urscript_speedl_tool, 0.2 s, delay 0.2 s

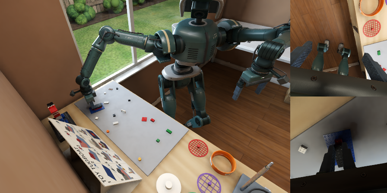R -383 750 728, 0 100 0, -48 0 88, 16. L 432 487 518, 0 100 0, -96 0 -28, 110. Base. Camera 797, -3 68 73, 100 4 0

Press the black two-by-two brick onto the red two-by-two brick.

speedl(in_tool([-0.144, -0.174, -0.015, 0.00, 0.00, 0.17]), a=5) # right
rq_move(200) # right
speedl(in_tool([0.000, 0.000, 0.000, 0.00, 0.00, 0.00]), a=5) # left
rq_move(0) # left
set_base([0.000, 0.000, 0.00])
